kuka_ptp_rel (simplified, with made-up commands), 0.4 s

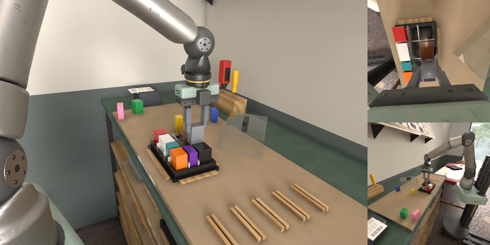R joints -48 34 -59 110 35 57 -97, 510 24 124, 0 0 -100, 94 -34 0, 39. Torso joints 515. Base. Camera 37 -386 401, 66 64 -39, 70 -71 1

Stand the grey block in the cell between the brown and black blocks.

PTP_REL {A1 1.66, A2 1.55, A3 2.45, A4 1.27, A5 1.91, A6 -2.78, A7 -1.36}
GRIP(29.0)
